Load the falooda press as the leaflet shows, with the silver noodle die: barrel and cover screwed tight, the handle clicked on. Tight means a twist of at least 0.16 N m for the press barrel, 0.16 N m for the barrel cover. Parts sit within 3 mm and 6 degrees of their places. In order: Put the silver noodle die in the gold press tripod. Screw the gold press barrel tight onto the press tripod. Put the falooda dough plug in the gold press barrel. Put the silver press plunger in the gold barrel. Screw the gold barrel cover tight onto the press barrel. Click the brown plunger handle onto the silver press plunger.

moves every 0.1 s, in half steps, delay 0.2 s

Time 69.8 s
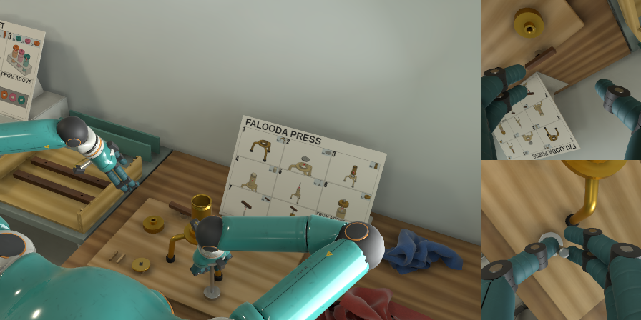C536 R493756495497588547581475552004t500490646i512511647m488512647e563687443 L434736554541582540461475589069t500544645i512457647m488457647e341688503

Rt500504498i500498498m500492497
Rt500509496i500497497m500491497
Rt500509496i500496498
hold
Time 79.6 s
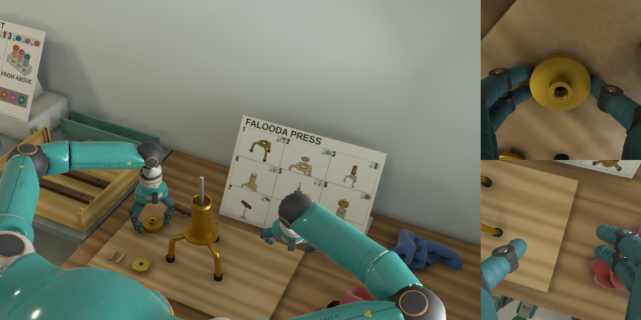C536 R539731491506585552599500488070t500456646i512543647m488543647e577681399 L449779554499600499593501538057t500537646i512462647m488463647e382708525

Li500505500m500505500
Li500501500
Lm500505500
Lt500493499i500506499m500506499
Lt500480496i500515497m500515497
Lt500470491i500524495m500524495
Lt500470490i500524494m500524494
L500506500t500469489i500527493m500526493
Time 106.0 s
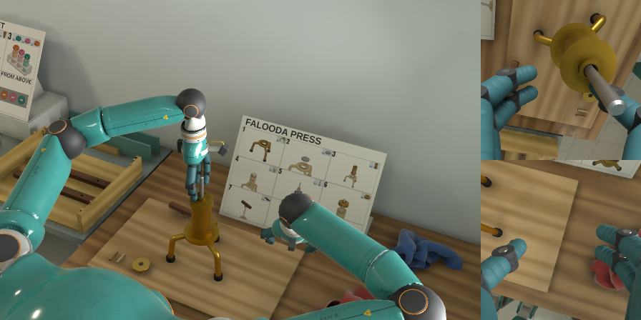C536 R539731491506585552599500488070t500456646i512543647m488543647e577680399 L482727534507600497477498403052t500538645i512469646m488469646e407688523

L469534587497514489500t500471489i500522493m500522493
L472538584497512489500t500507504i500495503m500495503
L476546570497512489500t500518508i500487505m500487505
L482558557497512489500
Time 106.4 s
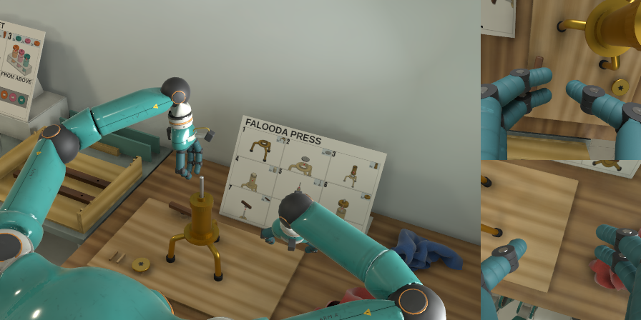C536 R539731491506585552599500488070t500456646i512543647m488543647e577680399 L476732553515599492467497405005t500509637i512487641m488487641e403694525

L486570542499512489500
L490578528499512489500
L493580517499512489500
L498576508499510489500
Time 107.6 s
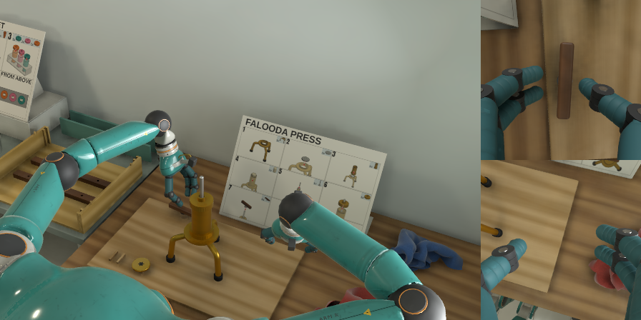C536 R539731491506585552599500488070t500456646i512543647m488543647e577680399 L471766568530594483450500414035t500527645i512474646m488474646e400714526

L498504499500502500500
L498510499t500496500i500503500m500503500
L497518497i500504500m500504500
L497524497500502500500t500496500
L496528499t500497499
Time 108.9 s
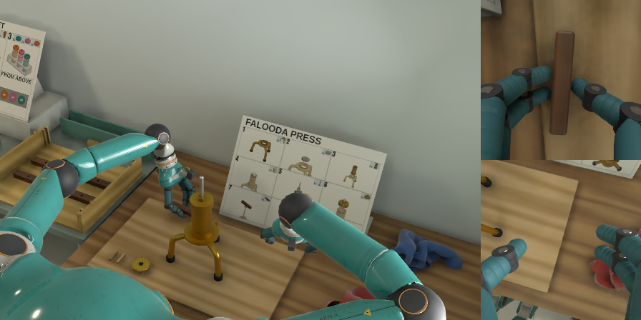C536 R539731491506585552599500488070t500456646i512543647m488543647e577680399 L470777567529594482448500414020t500520645i512483646m488483647e399719525

Li500505500m500505500
Li500505500m500505500
Li500505500m500505500
Li500500499m500506500
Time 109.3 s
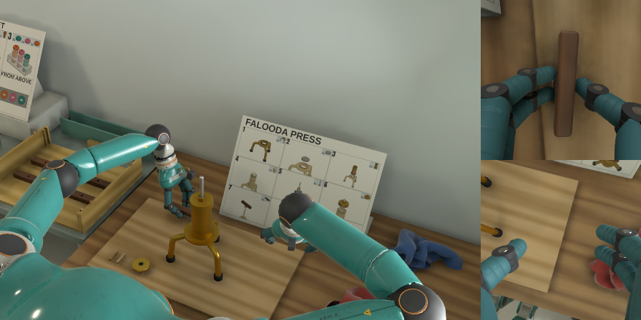C536 R539731491506585552599500488070t500456646i512543647m488543647e577680399 L470777567529594482448500414017t500522646i512488647m488488647e399719525

Lt500491497i500506497m500505497
Lt500479492i500514494m500513494
Lt500472487i500519491m500518490
Lm500519490
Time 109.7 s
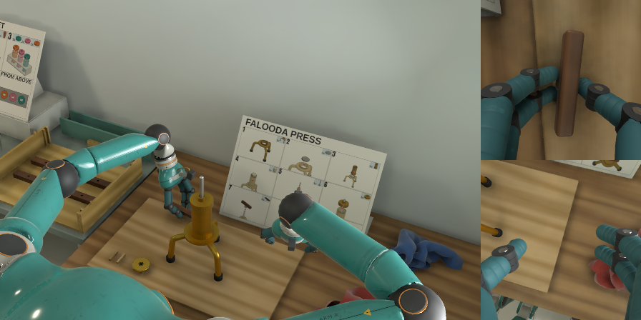C536 R539731491506585552599500488070t500456646i512543647m488543647e577680399 L470777567529594482448500414014t500522646i512490646m488491647e399719525

L500500500i500520490m500521489
Lt500475488
Lt500480492i500516493m500517492
Lt500493498i500506498m500506498
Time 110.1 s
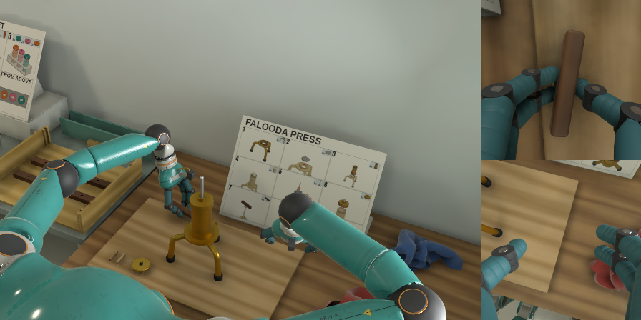C536 R539731491506585552599500488070t500456646i512543647m488543647e577680399 L470777567529594482448500414011t500519645i512491646m488491647e399719525

Lt500501500i500499500m500499500
Lt500502500i500498500m500498500
Lt500503500i500497500m500496500
Lt500504500i500496500m500496500
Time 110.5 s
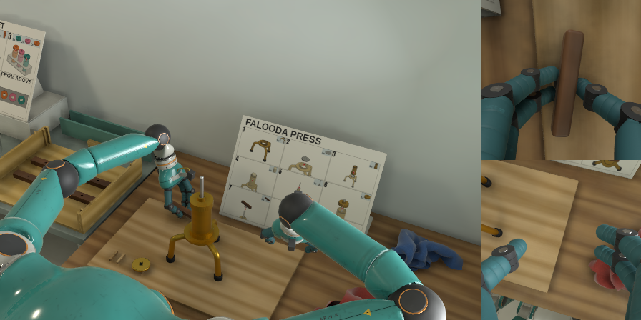C536 R539731491506585552599500488070t500456646i512543647m488543647e577680399 L470777567529594482448500414014t500521645i512490647m488490647e399719525

Lt500506500i500489500m500489500
Lt500503500i500491500
Lt500499500
Lt500496500i500497500
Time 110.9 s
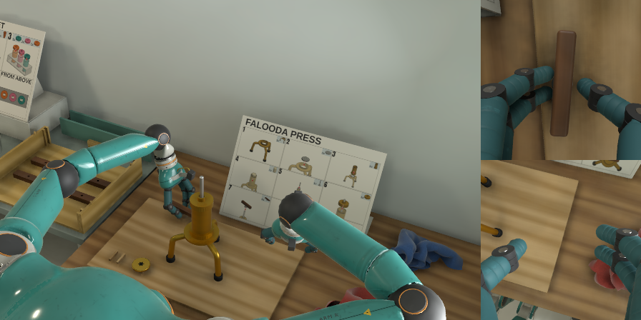C536 R539731491506585552599500488070t500456646i512543647m488543647e577680399 L470777567529594482448500414026t500526645i512483646m488483647e399719525

hold
hold
L500498500
L500496500
L500494500
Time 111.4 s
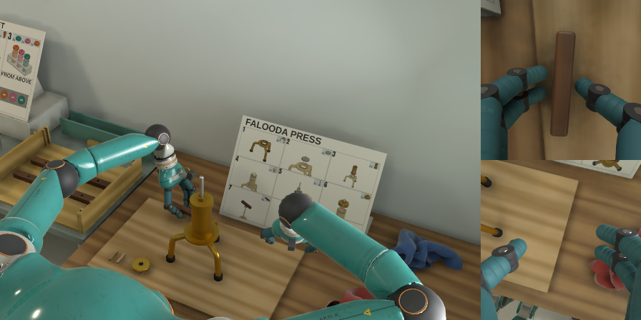C536 R539731491506585552599500488070t500456646i512543647m488543647e577680399 L470777567529594482448500414028t500523645i512478647m488478647e399719525

hold
hold
hold
L500500500500504500500t500496500i500505500m500506499
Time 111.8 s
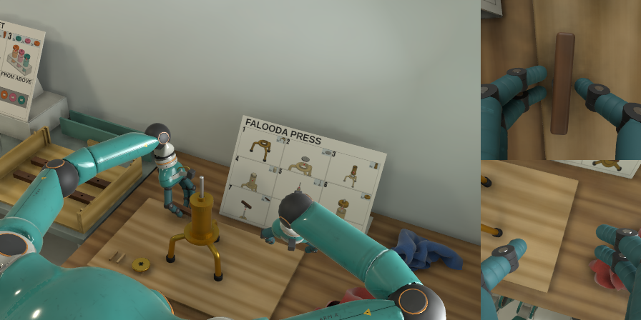C536 R539731491506585552599500488070t500456646i512543647m488543647e577680399 L470776567529594482448500414028t500523645i512478647m488478647e399719526

L501500498500508500500
Lt500496500i500505500m500506499
Lt500496500i500505500m500505500
Lt500496500i500505500m500504500
Lt500496500i500505500m500504500
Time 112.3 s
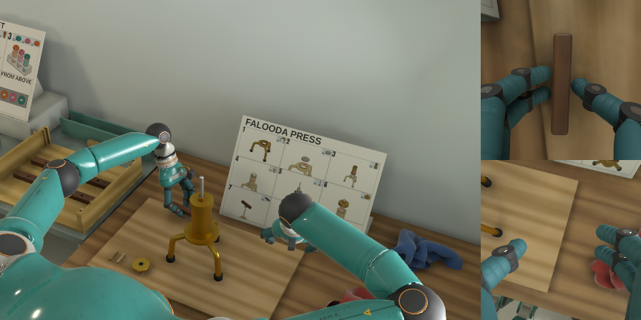C536 R539731491506585552599500488070t500456646i512543647m488543647e577680399 L470776567529594481445500416019t500519645i512482647m488483646e400719525

Lt500495498i500504498m500504498
Lt500484493i500512495m500512495
L500500500t500474486i500520490m500520490
L500492500t500472485i500522490m500522490
L500480500t500473485i500523489m500523490
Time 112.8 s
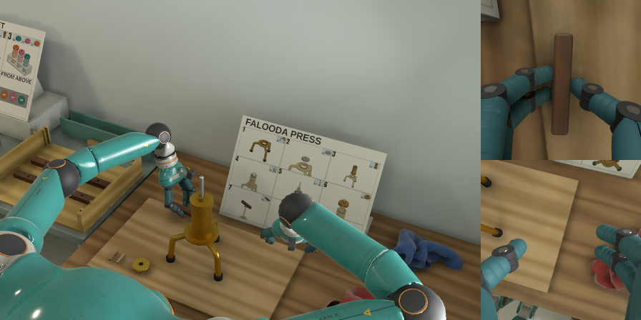C536 R539731491506585552599500488070t500456646i512543647m488543647e577680399 L470776567529594481445500416013t500516645i512485646m488486646e400719525

L500464500
L500448500500498500500
L499428498500496500500
L495416495
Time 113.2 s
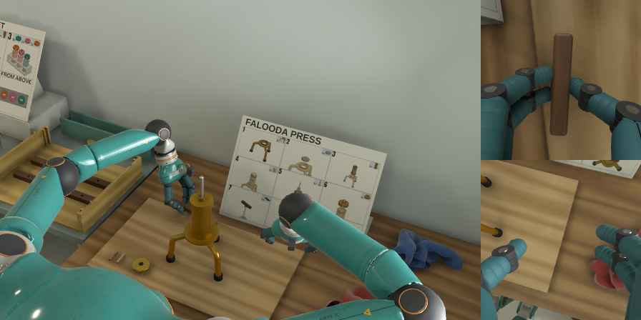C536 R539731491506585552599500488070t500456646i512543647m488543647e577680399 L470772567529594481445500416012t500515644i512486646m488486646e400717526

L495404488500498500500
L491400481500496500500
L489400472500496500500
L486402467498496499500
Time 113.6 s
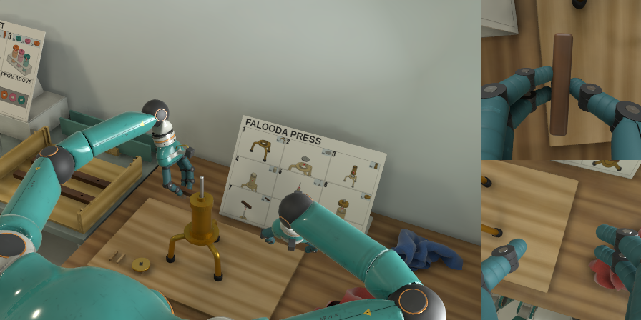C536 R539731491506585552599500488070t500456646i512543647m488543647e577680399 L469754566529594482447500415012t500515644i512486646m488486646e397708526

L489404459498496499500
L491408450500496500500
L498412441500496500500
L506418435e488456492
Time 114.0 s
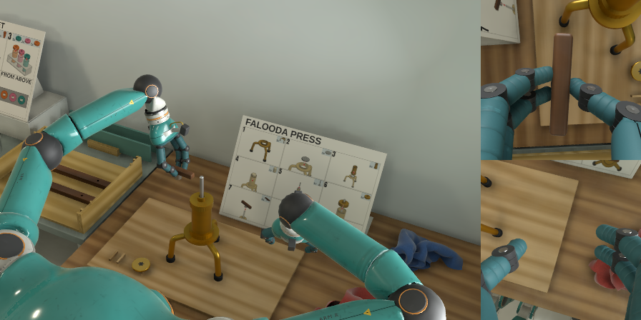C536 R539731491506585552599500488070t500456646i512543647m488543647e577680399 L467733558530594483450500413011t500515644i512486646m488486646e391699526

L512422429498496499500
L517428426
L520432422500496500500
L521442425
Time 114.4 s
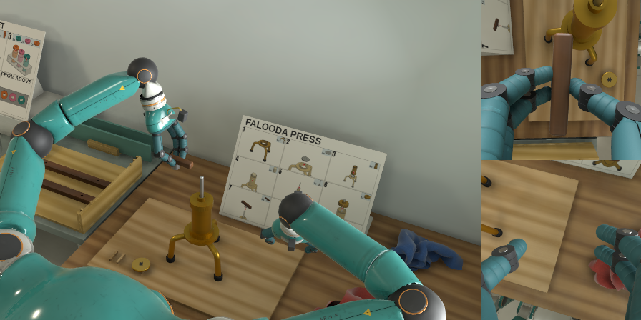C536 R539731491506585552599500488070t500456646i512543647m488543647e577680399 L468714544531594484453501412011t500515644i512486646m488486646e388690524

L518458436498496501500
L515474448
L511490462498498499500
L508500473
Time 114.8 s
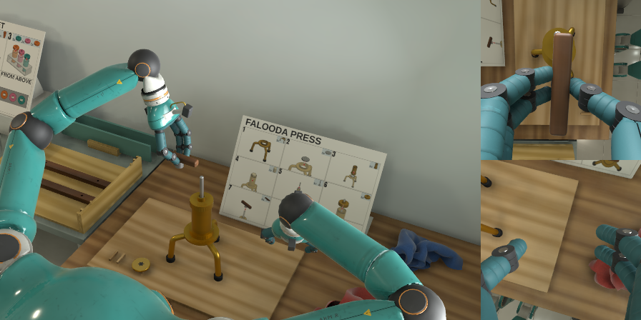C536 R539731491506585552599500488070t500456646i512543647m488543647e577680399 L472702528531594485456500410011t500515644i512486646m488486646e390683523

L504506487500498500500
L501510496
hold
L499504502
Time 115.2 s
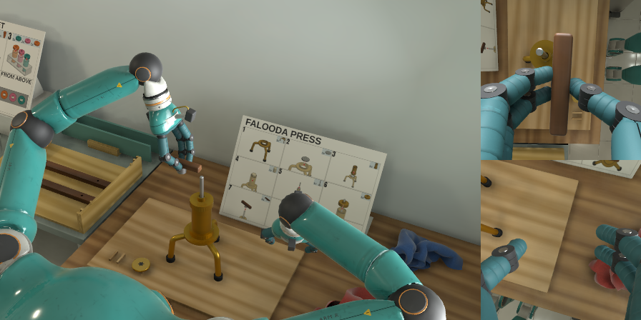C536 R539731491506585552599500488070t500456646i512543647m488543647e577680399 L474701522531594485457500410011t500515644i512486646m488486646e390682522

hold
L500500500
hold
L504500501
L512502503
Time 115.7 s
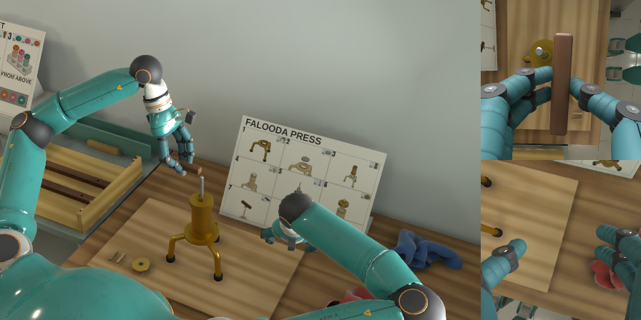C536 R539731491506585552599500488070t500456646i512543647m488543647e577680399 L474702522531594485457500409011t500515644i512486646m488486646e390683523

L524504505502500499500
L531504507502498499500
L535504508502498499500
L537506508502498499500
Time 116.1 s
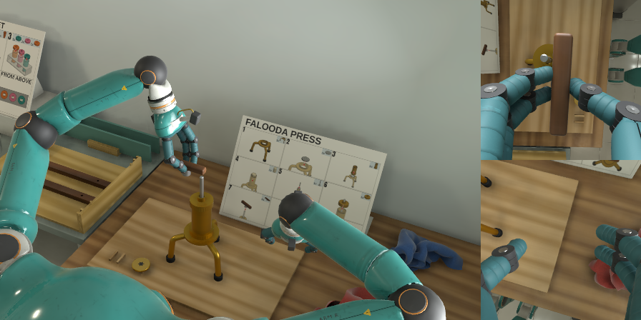C536 R539731491506585552599500488070t500456646i512543647m488543647e577680399 L477703523532594486458501409011t500515644i512486646m488486646e392683523

L531508507
L521508506
L510508503
L504508501
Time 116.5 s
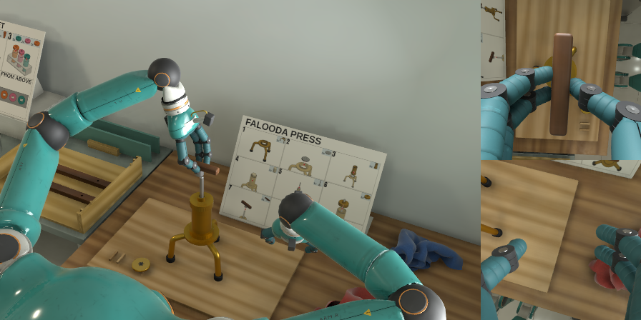C536 R539731491506585552599500488070t500456646i512543647m488543647e577680399 L484704525532594487459502409011t500515644i512486646m488486646e399683523

L500506500
L500504500
Lt500474486m500523488
hold
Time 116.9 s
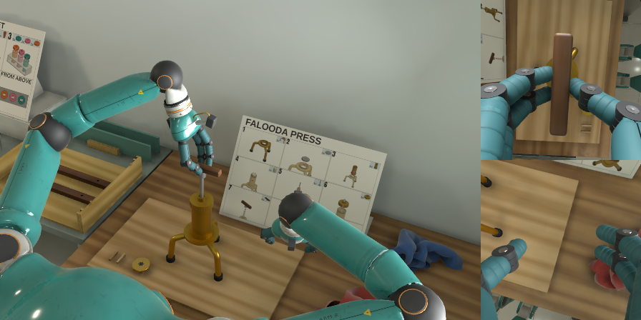C536 R539731491506585552599500488070t500456646i512543647m488543647e577680399 L485706525532594488459502409011t500515644i512486646m488486646e400684523

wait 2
L500500500
L500504500
L500506500
L500508500
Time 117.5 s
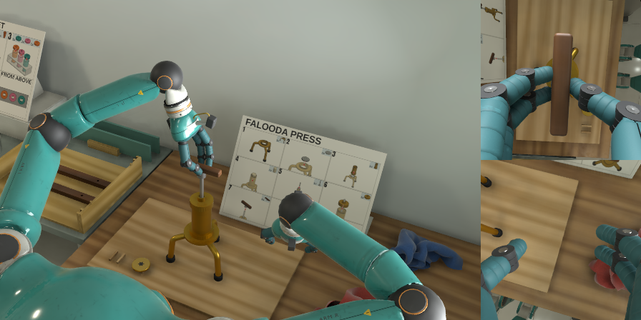C536 R539731491506585552599500488070t500456646i512543647m488543647e577680399 L485706525532594488459502409011t500515644i512486646m488486646e400684523

L500510500
L500510500
L500510500
L500512500
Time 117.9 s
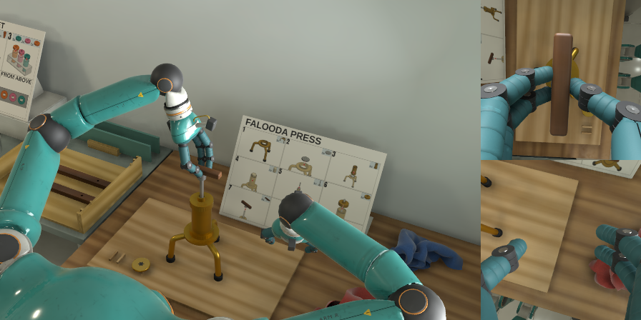C536 R539731491506585552599500488070t500456646i512543647m488543647e577680399 L485708525532594488459502409011t500515644i512486646m488486646e399685523

L500512500
L500512500
L500514500
L500516500
